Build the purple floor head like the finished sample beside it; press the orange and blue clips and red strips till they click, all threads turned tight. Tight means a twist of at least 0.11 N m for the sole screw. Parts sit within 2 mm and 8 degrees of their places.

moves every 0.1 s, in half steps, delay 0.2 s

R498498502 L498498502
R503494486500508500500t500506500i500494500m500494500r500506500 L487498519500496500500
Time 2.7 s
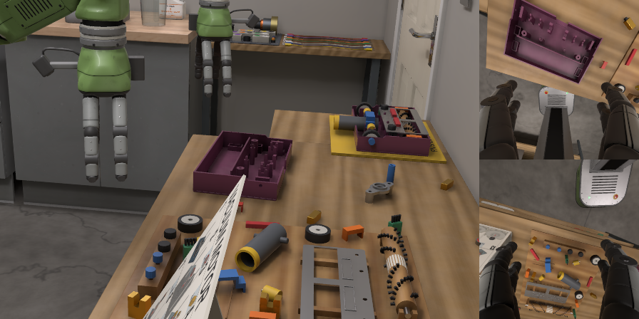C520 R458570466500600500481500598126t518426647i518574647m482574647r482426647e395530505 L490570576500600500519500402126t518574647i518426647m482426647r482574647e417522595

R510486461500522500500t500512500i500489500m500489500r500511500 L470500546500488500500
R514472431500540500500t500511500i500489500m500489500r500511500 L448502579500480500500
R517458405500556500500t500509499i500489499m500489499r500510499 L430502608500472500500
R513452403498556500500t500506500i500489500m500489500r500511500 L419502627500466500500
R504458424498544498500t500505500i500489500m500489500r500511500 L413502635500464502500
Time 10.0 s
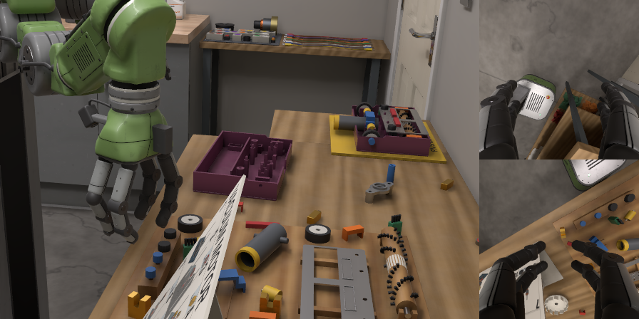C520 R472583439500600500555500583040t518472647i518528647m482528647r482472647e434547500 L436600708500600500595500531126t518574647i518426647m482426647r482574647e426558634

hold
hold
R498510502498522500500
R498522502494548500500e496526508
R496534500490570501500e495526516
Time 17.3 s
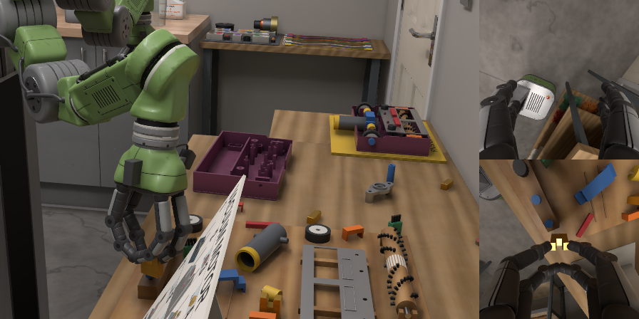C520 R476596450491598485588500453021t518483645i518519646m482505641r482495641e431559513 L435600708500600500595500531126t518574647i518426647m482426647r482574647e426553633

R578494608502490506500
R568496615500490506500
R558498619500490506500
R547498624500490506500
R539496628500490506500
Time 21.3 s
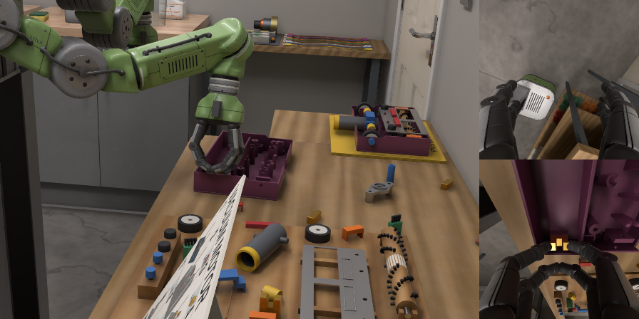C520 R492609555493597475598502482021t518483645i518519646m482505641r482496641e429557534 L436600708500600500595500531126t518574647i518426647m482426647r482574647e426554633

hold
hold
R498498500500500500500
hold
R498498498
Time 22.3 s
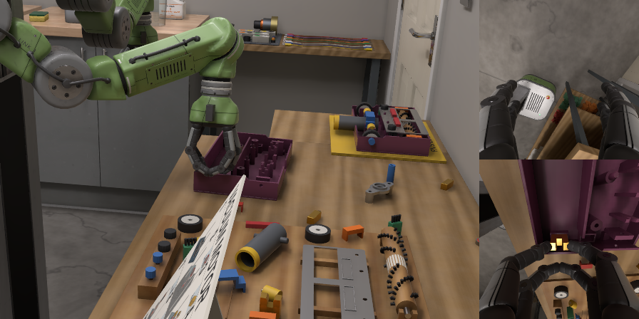C520 R492610554497598481598500482021t518483645i518519646m482505641r482496641e425560532 L436600708500600500595500531126t518574647i518426647m482426647r482574647e426554633

hold
R498498498
Rt500525488i500461479m500476485r500524485
R498500498t500509497i500485495m500491496r500509496
Rt500499500i500500501m500500501r500500501
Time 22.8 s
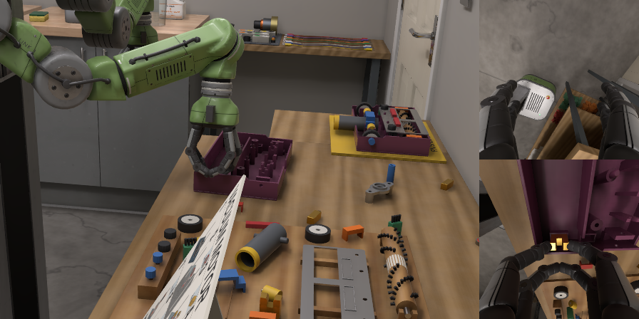C520 R492610554497598481598500482021t518482645i518519646m482505641r482495641e425560532 L436600708500600500595500531126t518574647i518426647m482426647r482574647e426554633

Rt500499500i500501500m500501500r500499500
R498500498t500499499i500501499m500501499r500499499
Rt500499499i500501499m500501499r500499499
Rt500497500i500503500m500503500r500497500
Rt500498500i500503500m500506501r500494501
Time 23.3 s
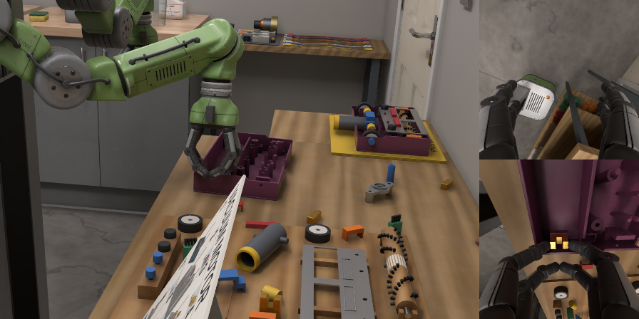C520 R492610554497598481598500482025t518480645i518521646m482508642r482493642e425560532 L436600708500600500595500531126t518574647i518426647m482426647r482574647e426554633

Rt500498501i500502500m500511503r500489503
R500498498t500498501
R500492498
R498482500t500498501
R498468500t500499500m500503501r500497501
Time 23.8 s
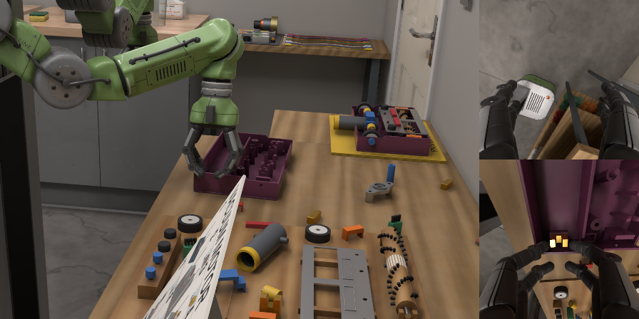C520 R492609553497598481598500482031t518477646i518524646m482518644r482482644e425560532 L436600708500600500595500531126t518574647i518426647m482426647r482574647e426554633

R498458498t500499500m500504501r500496501
R498470498m500504502r500495502
Rm500504501
Rr500497501
hold
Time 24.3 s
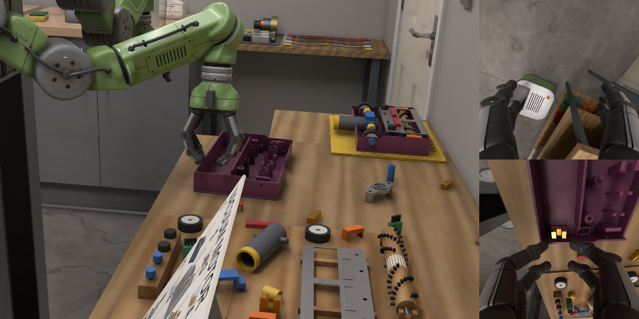C520 R492602554497598481598500482032t518476646i518524646m482523646r482477646e426556532 L436600708500600500595500531126t518574647i518426647m482426647r482574647e426554633

R500498494500496500500t500497500i500503500m500504500r500496500
R505490476504478502500t500496500i500504500r500496500
R511482449506456506500
R518484417511430509500
R524490389513410511500
R527492376513400509500
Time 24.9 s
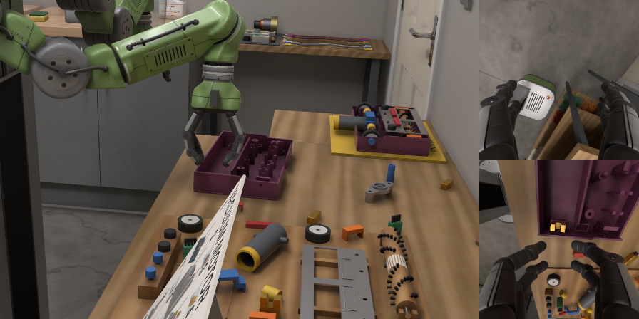C520 R494600546498599484600503505039t518472646i518528646m482527646r482473646e424554530 L436600708500600500595500531126t518574647i518426647m482426647r482574647e426554633

R529492376510396507500
R529492376510394505500e525490485
R529492376510394503500e537496480
R529494374510396499500e545494472
R529492374510396497500e552488461
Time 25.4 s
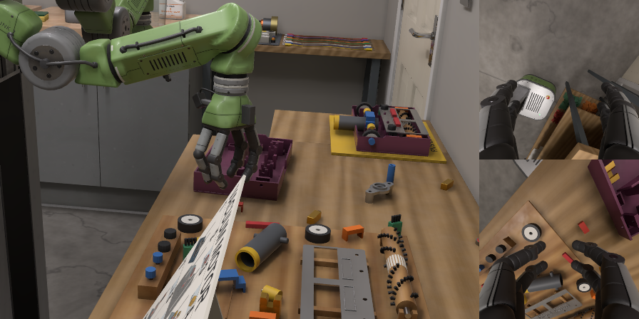C520 R502598514500600496554504584040t518472646i518528646m482528646r482472646e428550526 L435600708500600500595500531126t518574647i518426647m482426647r482574647e426554633

R527492376508396496500
R529492376508396494500
R529492374508396492500
R529492374507396488500
R527492376507396486500
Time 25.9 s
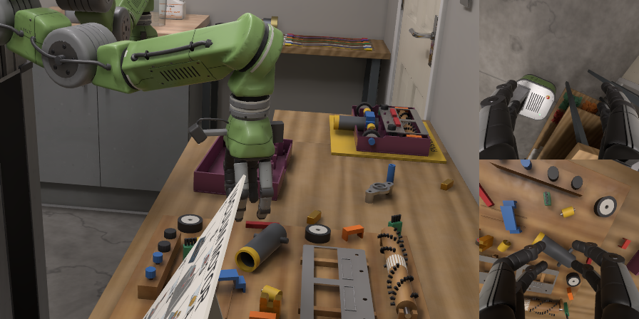C520 R510597481502600507461494592040t518472646i518528646m482528646r482472646e444543511 L436600708500600500595500531126t518574647i518426647m482426647r482574647e426554633

R526490382505400484500
R521490405503420486500
R516492431501442488500
R508494466500470492500
R502496492500490496500
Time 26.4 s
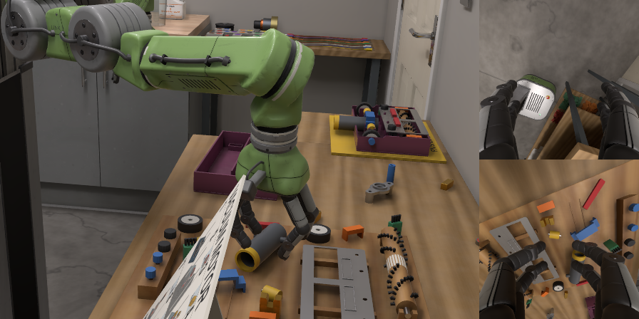C520 R517595452503599517405498531040t518472646i518528646m482528646r482472646e457532491 L436600708500600500595500531126t518574647i518426647m482426647r482574647e426554633

R498498502
R500498502498500500500
hold
Re500520500
R498508500 L498510500e500502498
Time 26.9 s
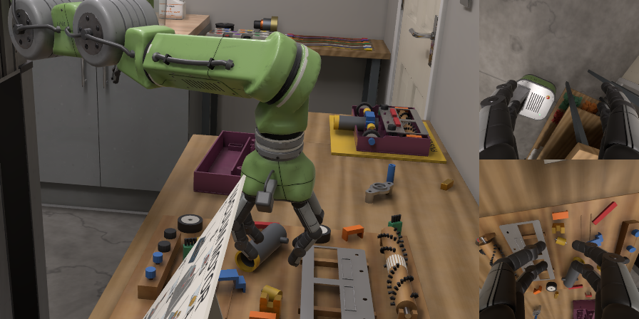C520 R518595449504598517403500523040t518472646i518528646m482528646r482472646e458531490 L436600708500600500595500531126t518574647i518426647m482426647r482574647e426554633

R498524502e500532500 L498526500e500516498
R498532500e500538500 L498534502e500530500
R498536502e500540500 L498536500e500538500
R500518500e500520500 L498520502e500520500
Re500506500 Le500506500
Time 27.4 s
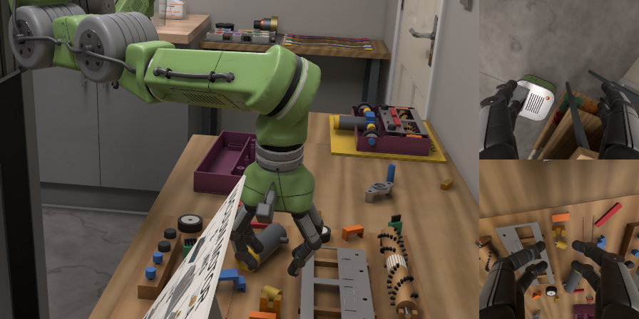C520 R518601449504598517403500523040t518472646i518528646m482528646r482472646e458540490 L436606708500600500595500531126t518574647i518426647m482426647r482574647e426560633

hold
hold
R498516500
R498534498 L500500500
R498538498
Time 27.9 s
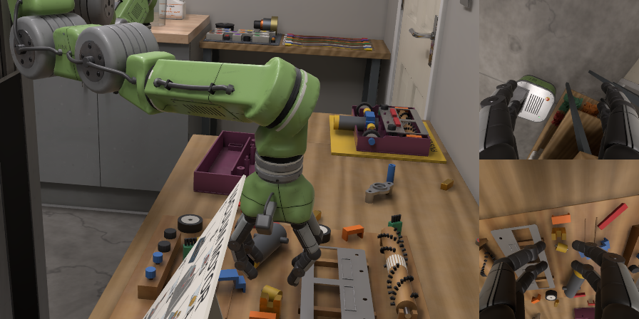C520 R518602449504599517403500523040t518472646i518528646m482528646r482472646e458542490 L435608708500600500595500531126t518574647i518426647m482426647r482574647e426560633

R498530498
R498518500
hold
hold
hold
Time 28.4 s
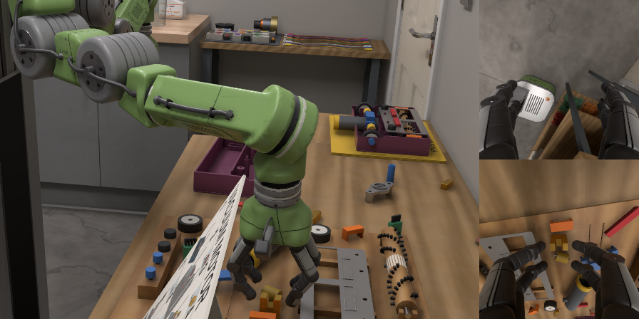C520 R518610449504598517403500523040t518472646i518528646m482528646r482472646e458545490 L436608708500600500595500531126t518574647i518426647m482426647r482574647e426560633

R498498500
hold
R498496502
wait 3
R498500502t500505500i500495500m500495500r500505500
Rt500511500i500490500m500489500r500511500
R500500500t500511500i500489500m500489500r500512500
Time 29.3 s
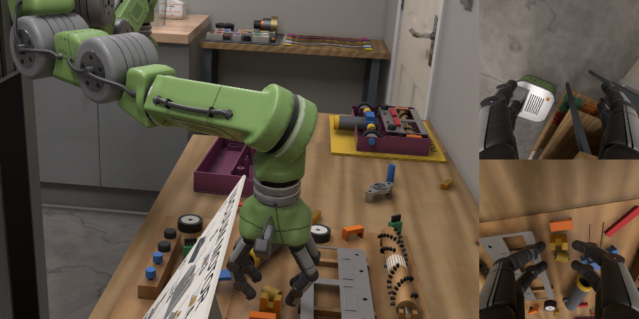C520 R518610449504598517403500523040t518472646i518528646m482528646r482472646e458545490 L436608708500600500595500531126t518574647i518426647m482426647r482574647e426560633

Rt500510500i500489500m500490500r500510500
Rt500507497i500488496m500489496r500511496
R496496502t500520490i500470485m500474486r500526486
R496478502t500531481i500456471m500463474r500537473
R498456500t500532481i500457471m500470478r500530478
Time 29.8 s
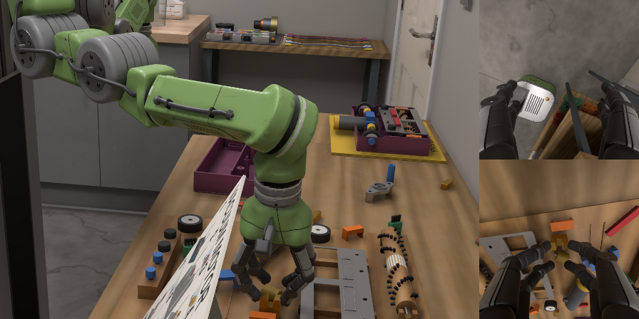C520 R518610449504599517403500523023t518481647i518520647m482512644r482489645e458545490 L436608708500600500595500531126t518574647i518426647m482426647r482574647e426560633

R500444500t500535480i500453469m500469479r500531478
R498442504t500534481r500531479
R497448518
R496458540502500500500
R494474578504500502500
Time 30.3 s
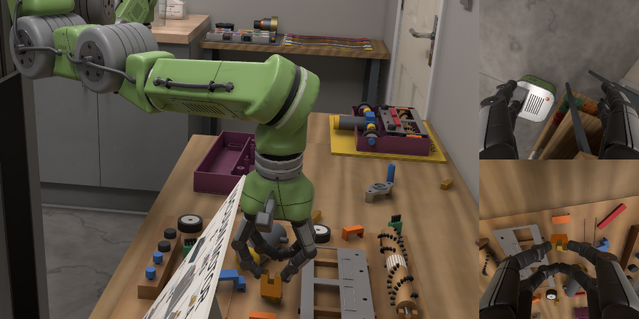C520 R518598450504599517403500523021t518483646i518519646m482505641r482495641e457540491 L436608708500600500595500531126t518574647i518426647m482426647r482574647e426560633

R492490617504498502500
R489498635504498502500
R489498639506498502500
R489498639506498502500
R489500639506498502500
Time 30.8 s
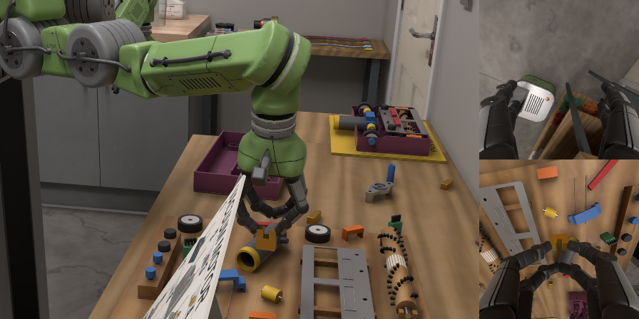C520 R516594476503598519403499522021t518483646i518519646m482505641r482495641e449544507 L436608708500600500595500531126t518574647i518426647m482426647r482574647e426560633

R489502639506498502500
R489500639506498502500
R489500639508498502500
R489500639
R489500639506500502500
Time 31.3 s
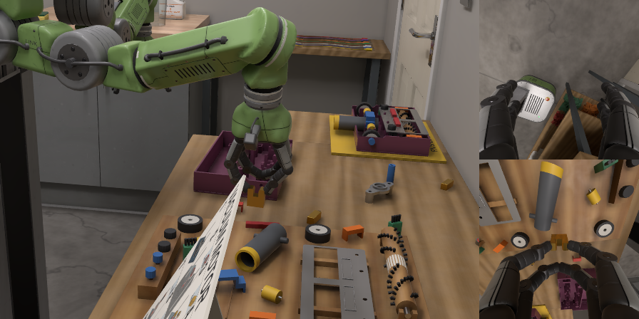C520 R513594513502597522402497520021t518483646i518519646m482505641r482495641e439549522 L436608708500600500595500531126t518574647i518426647m482426647r482574647e426560633

R489500639506498502500
R489500639508498502500
R487502639508498502500
R489500639
R489498639506500502500
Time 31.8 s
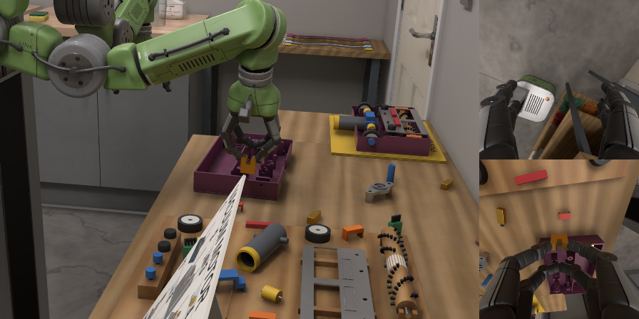C520 R510594550500596527402495519021t518483646i518519646m482505641r482495641e436555529 L436608708500600500595500531126t518574647i518426647m482426647r482574647e426560633

R489498639508500502500
R489500637508498500500
R489500637506498500500
R491498637506498500500
R489498637508498502500
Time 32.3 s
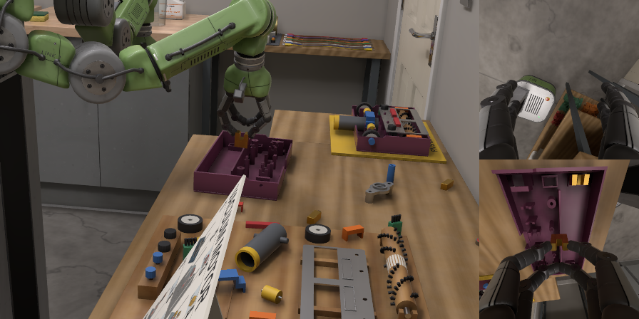C520 R507594587499595531402493518021t518483646i518519646m482505641r482495641e442559540 L436608708500600500595500531126t518574647i518426647m482426647r482574647e426560633

R489500631
R491508603506500500500
R494514570
R496512534
hold
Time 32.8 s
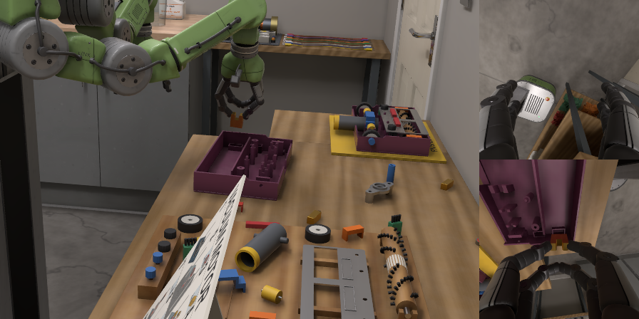C520 R505596619497594534402491516021t518483646i518519646m482505641r482495641e448558553 L436608708500600500595500531126t518574647i518426647m482426647r482574647e426560633

hold
hold
R500498500502500500500
hold
R498510498500500500500
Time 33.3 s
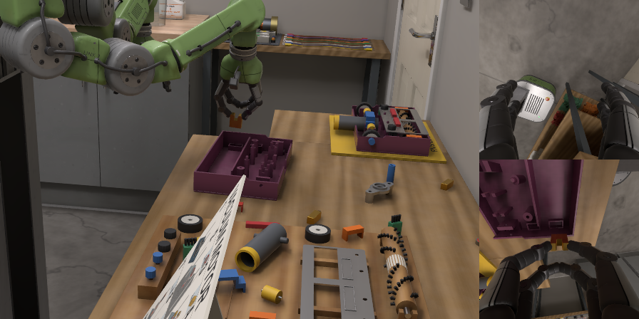C520 R505597622498594535402492516021t518483646i518519646m482505641r482495641e449559554 L436608708500600500595500531126t518574647i518426647m482426647r482574647e426560633

R498530496498500500500
R500542496
R500544498498500500500
R500534498498500500500
R498520498
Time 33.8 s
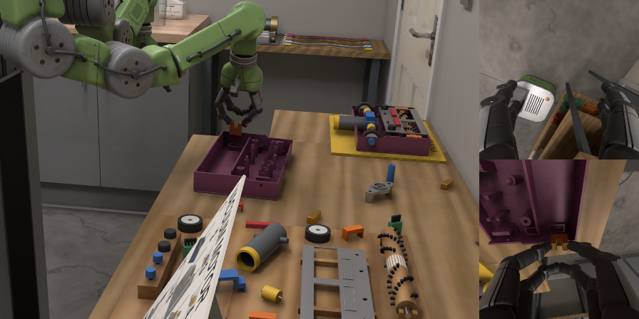C520 R505604622497594534402491516021t518483646i518519646m482505641r482495641e448561553 L436608708500600500595500531126t518574647i518426647m482426647r482574647e426560633

hold
R498500498
R500498496
hold
R502498496
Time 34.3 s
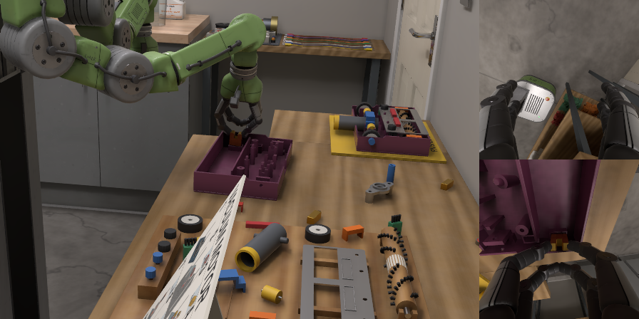C520 R505608622497594533402491516021t518483646i518519646m482505641r482495641e448562553 L436608708500600500595500531126t518574647i518426647m482426647r482574647e426560633

R502498496
R500500498498500500500
R498504498496500498500
R496504500494500496500
R496502504488500495500
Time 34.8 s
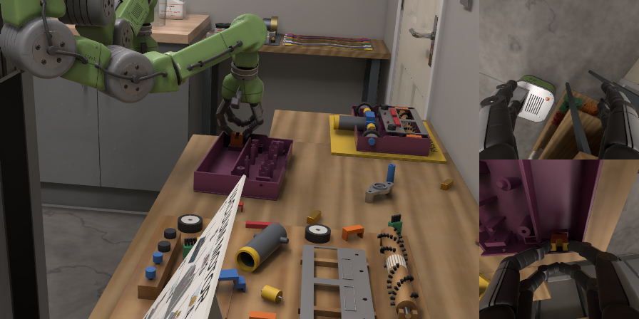C520 R506608622497595533402491516021t518483646i518519646m482505641r482495641e448562554 L436608708500600500595500531126t518574647i518426647m482426647r482574647e426560633

R496502508484500495500
R494502508482500493500
R494500504486500495500
hold
R498498498
